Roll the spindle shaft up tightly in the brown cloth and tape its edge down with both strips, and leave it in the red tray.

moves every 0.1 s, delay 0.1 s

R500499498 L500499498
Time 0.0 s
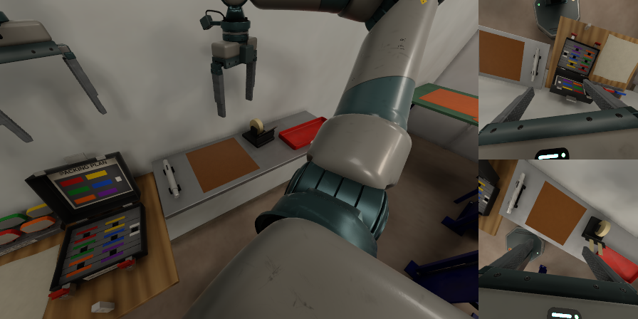C546 R498563370500600500561500579128e582501358 L404552326500600500439500421128e390499243 E448545

hold
Re499498502 L500500498e500500503
Re499496503 Le498498502
R501500499e499494504 Le497495502
Re499493505 Le495493502
Re499491506 Le494491502
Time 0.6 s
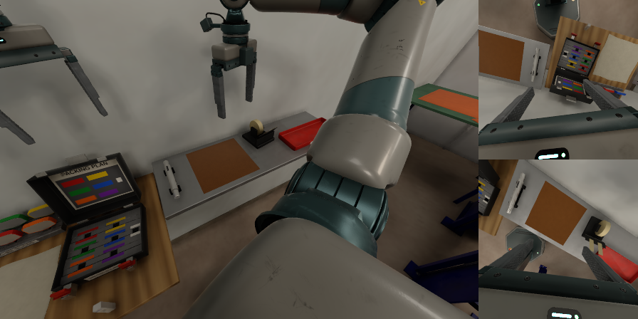C546 R498565370500600500561500579128e583502359 L404554326500600500439500421128e389500243 E448545

Re499489507 Le493490502
R500499498e499487507 Le493488502
Re499486507 Le493487502
Re499485507 Le493487502
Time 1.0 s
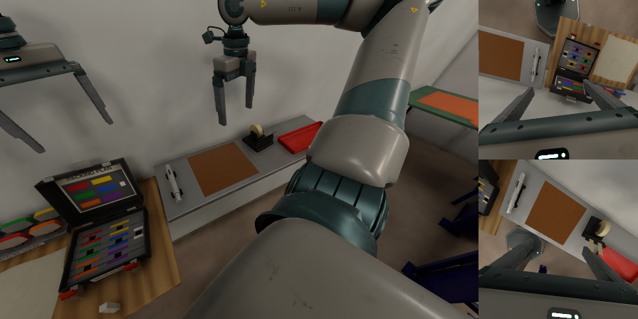C546 R498573370500600500561500579128e583505361 L404561326500600500439500421128e387502243 E448545

Re499485507 Le493487503
Re499485507 Le493487503
Re498485507 Le494487503
Re498485507 Le494487503
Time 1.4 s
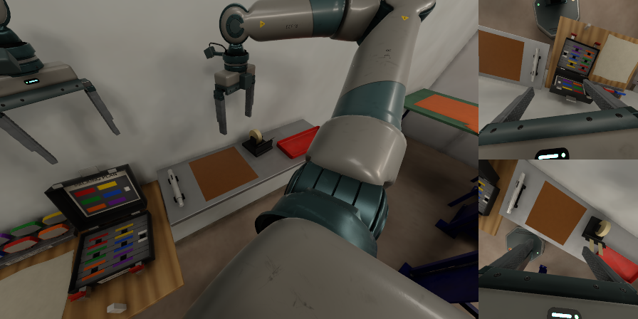C546 R498581370500600500561500579128e583509363 L404570326500600500439500421128e385506243 E448545

Re498486507 Le495488503
Re498487506 Le496490503
R500498498e498489505 L501498498e497492503
Re498491503 Le498495503
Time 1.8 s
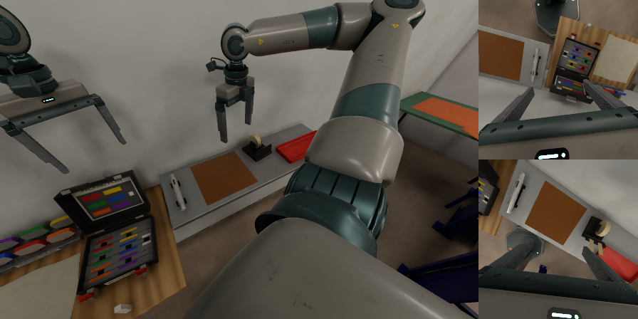C546 R498589370500600500561500579128e583513365 L404578326500600500439500421128e383510243 E448545

hold
hold
hold
hold
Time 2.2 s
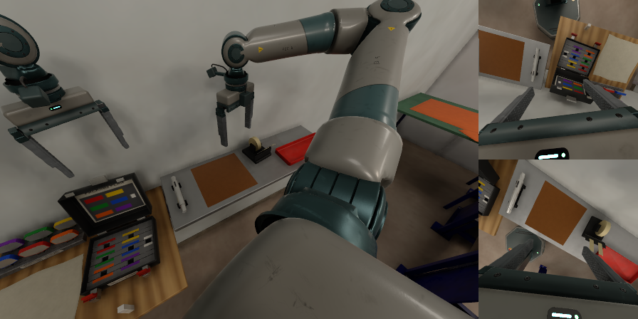C546 R498592370500600500561500579128e583514365 L404580326500600500439500421128e382512243 E448545

B500498499
B499493496
B498485492
B496477488
B495470484
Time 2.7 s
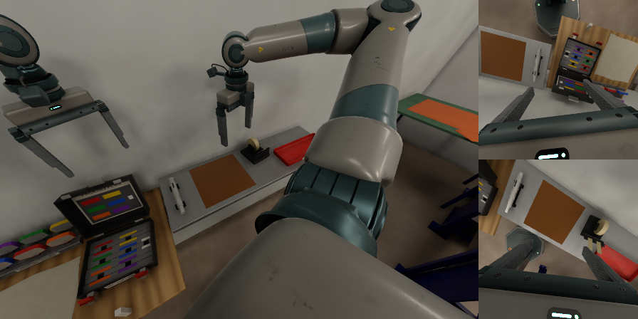C546 R499591370500600500561500579128e586514367 L405580327501600500439500421128e385512246 E448545

B493463481
B492456477
B491451474
B491447472
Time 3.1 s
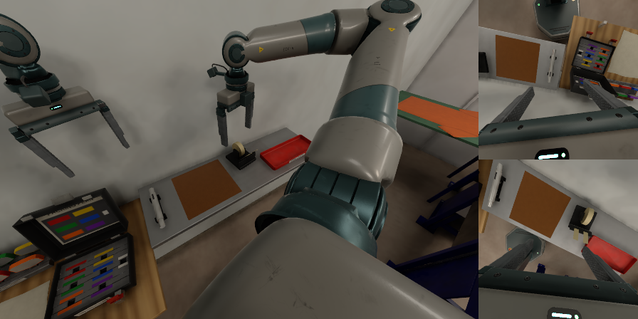C546 R499591370500600500561500579128e587514367 L405580326500600500439500421128e386512247 E448545

B490443470
B489439468
B489437467
B488437466
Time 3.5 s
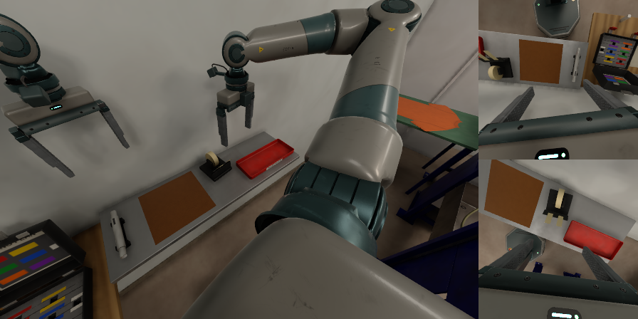C546 R499592370500600500561500579128e588514367 L405580326500600500439500421128e386512248 E448545

R501498498 B488437466
B489438467
B489440468
B490444470
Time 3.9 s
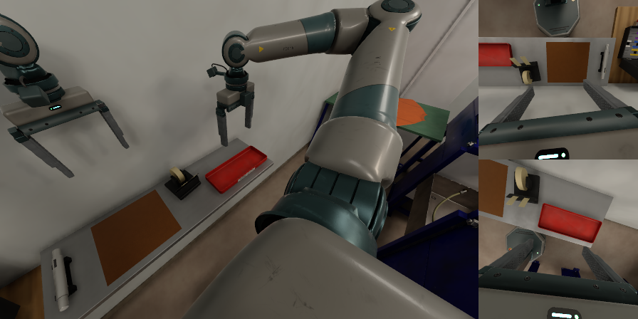C546 R498591369500600500561500579128e587514366 L404580326500600500439500421128e385512247 E448545

B491448472
B492452474
B492457477
B494464481
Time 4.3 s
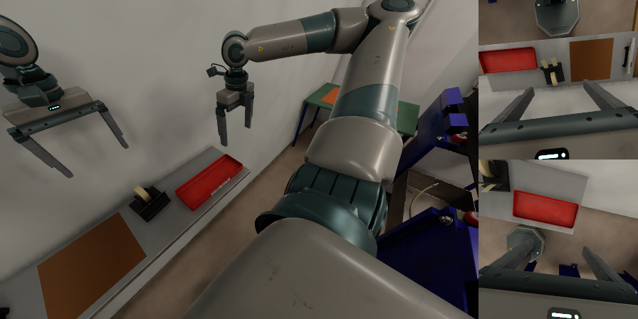C546 R498591369500600500561500579128e585514365 L404580326500600500439500421128e384512245 E448545

B495471485
L498499497 B496479489
B498486493
hold
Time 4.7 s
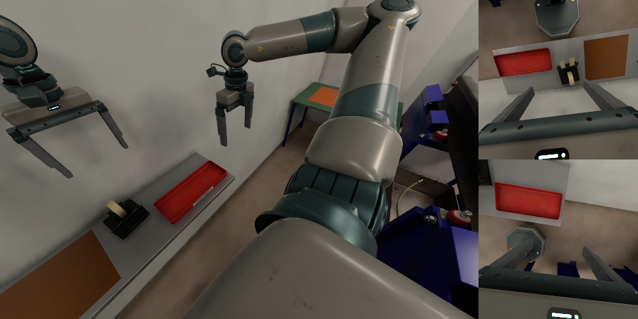C546 R498591369500600500561501579128e582513364 L404580325500600499439499421128e382512243 E448545

hold
hold
hold
hold
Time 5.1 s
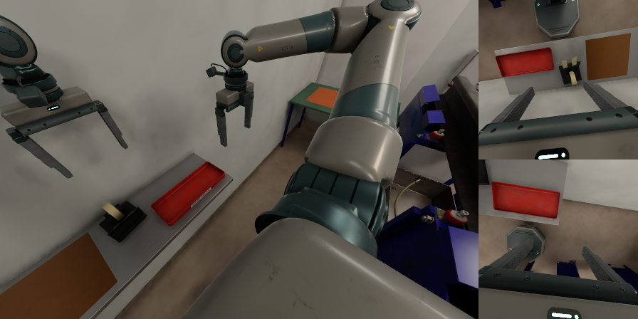C546 R498591369500600500561500579128e583514365 L404580326500600500439500421128e383512243 E448545

hold
hold
hold
hold
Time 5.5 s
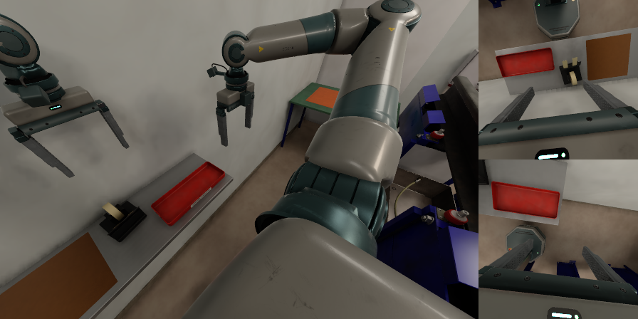C546 R498591370500600500561500579128e583514365 L404580326500600500439500421128e382512243 E448545

hold
hold
hold
E501500
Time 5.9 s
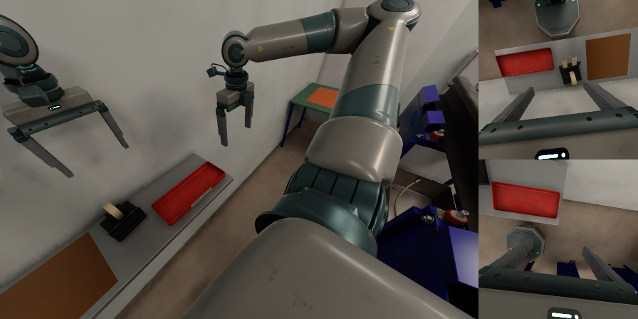C546 R498591370500600500561500579128e583514365 L404580326500600500439500421128e383512244 E448545

E515502
E543505
E577509
E608513
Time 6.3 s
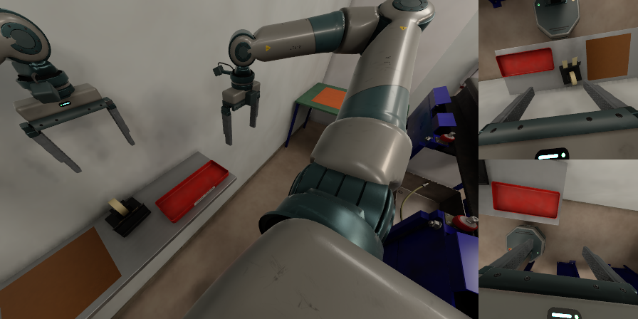C547 R512591369500600500569500573128e596514357 L414580335500600500431500427128e384512255 E454546

E628515
E633516
E622515
E597512
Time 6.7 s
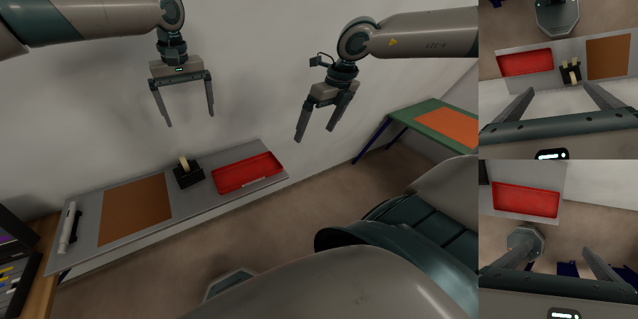C550 R582590345500600500596500528128e647512292 L480579365500600500404500472128e414510311 E484550

E561507
hold
hold
hold
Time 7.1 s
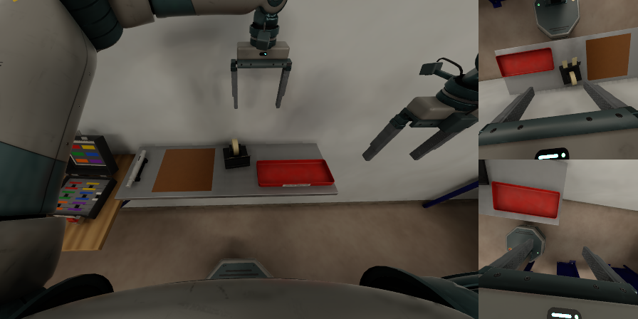C552 R610589320500600500600500501128e659512251 L517578366500600500400500499128e439510332 E500552

hold
hold
hold
R499499499500500500460 L478507498500500500460
R499499499500500500460 L458515497500500500460
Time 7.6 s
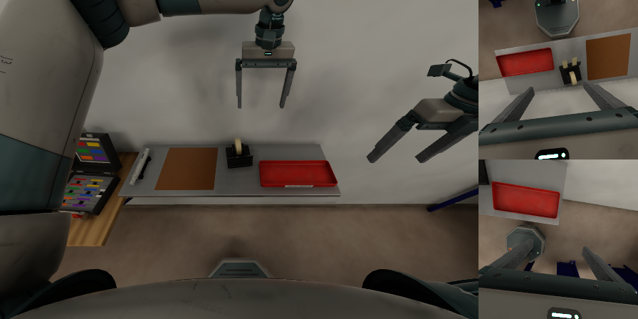C552 R610589319500600500600500501114e659512250 L517578366500600500400500500124e438510333 E500552

R498499499500500500460 L440522496500500500460
R497498499500500500460 L434525495500500500463e440512497
R498498498500500499469 L433526495e440512494
L434526494e441513491
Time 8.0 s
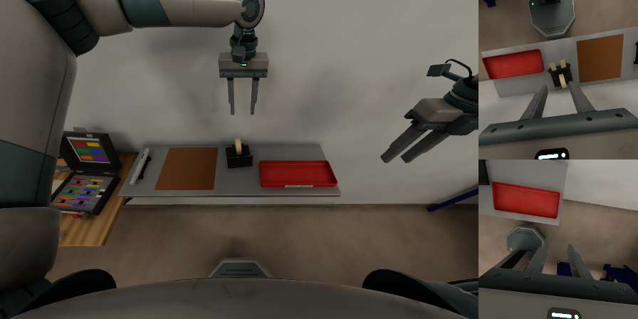C552 R610589319500600500600500501042e659512250 L498586365500600500400500500055e420513332 E500552

L435526494e442515489
L435525494e444517487
L434525495500500500500e444518484
L433525495e445517481
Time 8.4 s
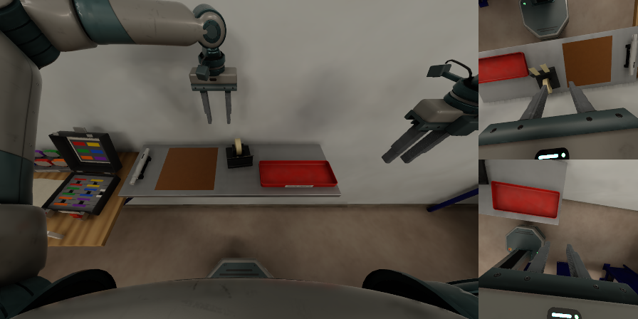C552 R611589319500600500600500501042e659512250 L477594364500600500400500500055e401518327 E500552

L433526495
L433526494
L434526495
L434525495
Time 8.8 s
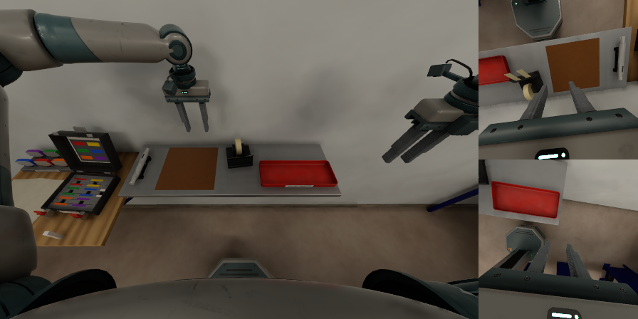C552 R611589319500600500600500501042e659512250 L457603363500600500400500500055e383524320 E500552

R499499499 L434526495e455519472
L433526495e457518470
L434526495e460518469
L433526495e462519468
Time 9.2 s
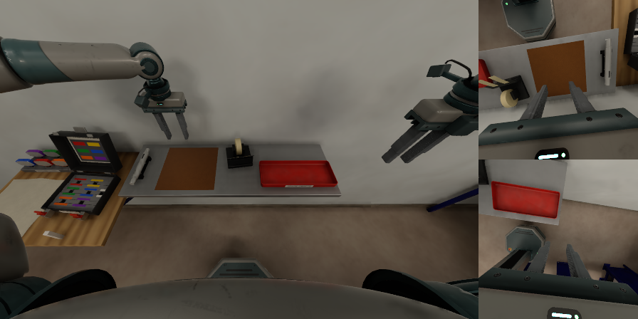C552 R611589319500600500600500501042e659512250 L436612362500600500400500500055e369530310 E500552

L434526495e464520467
L434526495e467518467
L434526495
L435526495
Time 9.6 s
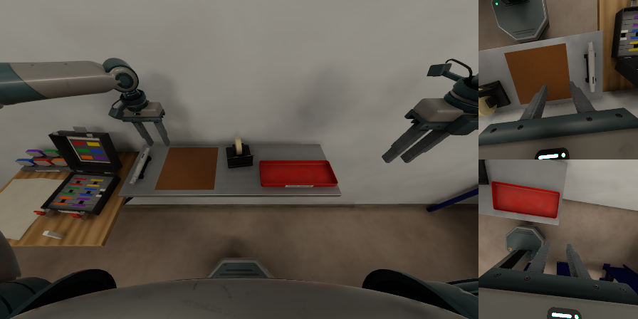C552 R611589319500600500600500501042e659511250 L415620361500600500400500500055e357536299 E500552

L436529495
L439532495
L444534496
L451534496e488515483
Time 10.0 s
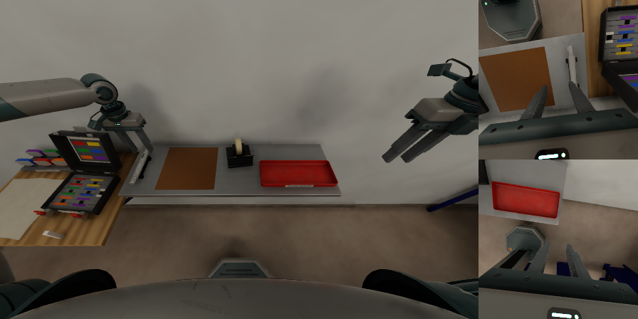C552 R611589319500600500600500501042e660511250 L395630359501600500400501500055e350542290 E500552

L464527497e492510488
L476518497e496506494
L488509498
hold
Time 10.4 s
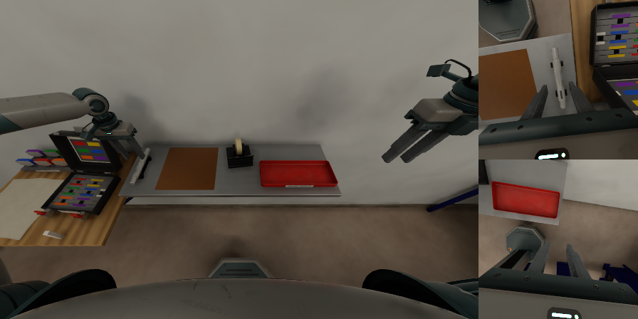C552 R611589319500600500600500501042e660511250 L386637359500600500400500500055e348545286 E500552

hold
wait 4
R500498498 L500498498
R500498497
hold
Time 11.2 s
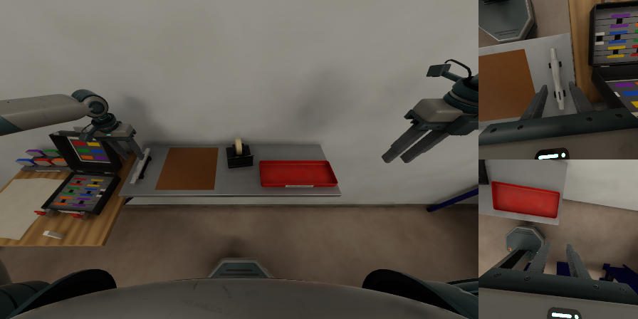C552 R611589319500600500600500501042e660511250 L385638358500600500400500500055e348546286 E500552

hold
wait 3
R501500499
R502500499501501501500
R503500498501502502500
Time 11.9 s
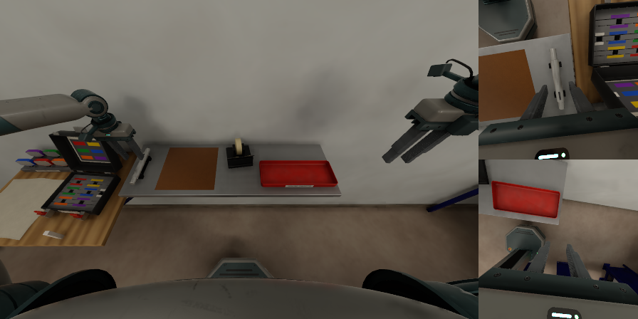C552 R611589319500600500600500501042e660512250 L385638358500600500400500500055e348546286 E500552

R503500498501503502500
R504501498501504502500e502504495
R505501498501504502500e502504495
R505502498501505503500e504508492
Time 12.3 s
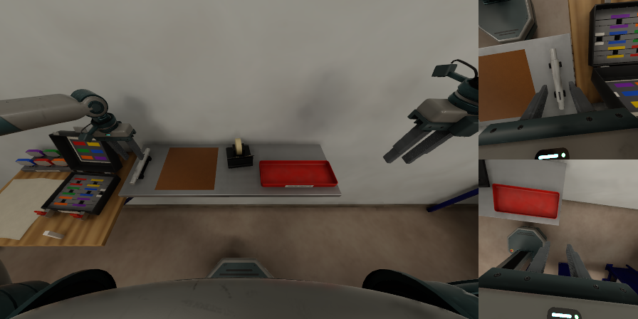C552 R612589319498600501600502497042e661515248 L385638358500600500400500500055e347546286 E500552

R505502498502506504500e505511491
R505504498502507504500e506514490
R505505498502507505500e506516490
R505506499502508505500e507520490
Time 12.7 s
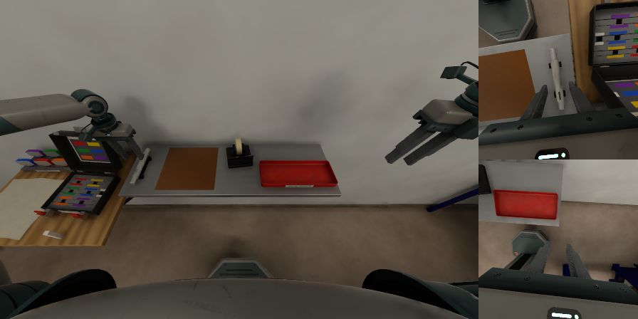C552 R614590319494600503599506491042e663520244 L385638358500600500400500500055e348546286 E500552

R504507500502508506500e507521490
R503508500502508507500e506522491
R501509501502508507500e506525493
R499509502502508508500
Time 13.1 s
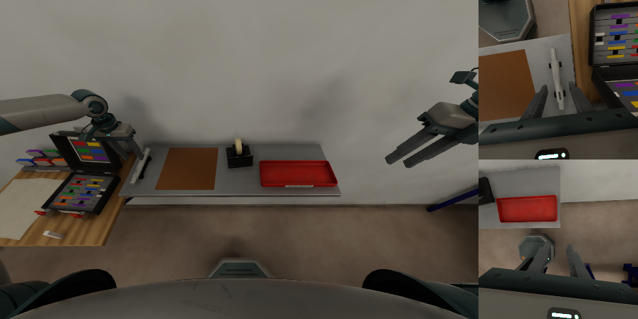C552 R615593319487599506597514482042e666528240 L385638358500600500400500500055e347546286 E500552

R496510504502508508500
R493511506502507509500e505531499
R490512507501506509500e504533504
R487512509501506510500e504539507
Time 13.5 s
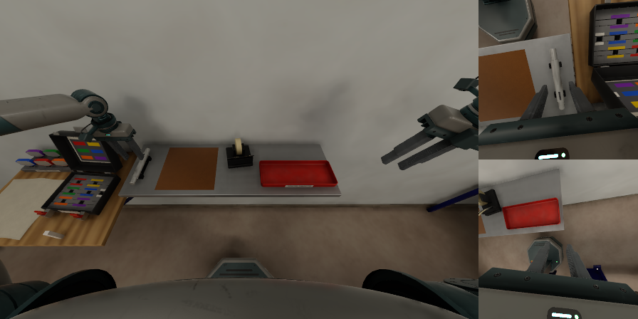C552 R613596321478597509594523474042e667537239 L385638358500600500400500500055e347546286 E500552

R484512510501505510500e503540511
R481511512501505510500e501541514
R478511514500504509500e500542519 Le502501502
R474511516500503509500e499540523
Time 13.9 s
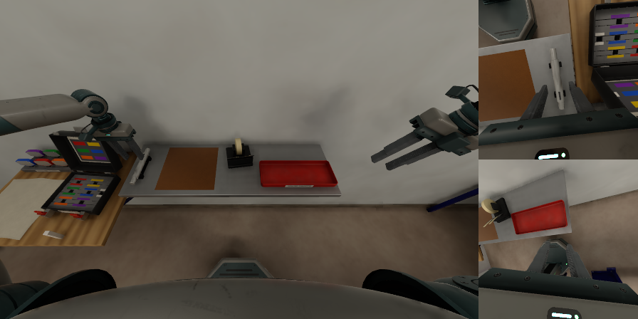C552 R608600325469594512589534469042e668549242 L385638358500600500400500500055e347546286 E500552

R471510518500502509500e496540527
R468510519499501508500e494537532
R465509520498501507500e492533537
R463507520498500506500e490527540
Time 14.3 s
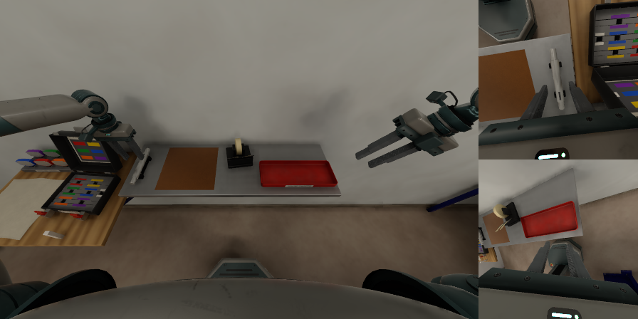C552 R599604331460591511585542466042e666561251 L385638358500600500400500500055e347546286 E500552

R461505521498499505500e488523543
R460503521498498505500e486518545
R459501521498498503500e485514546
R458499520498497502500e483509548
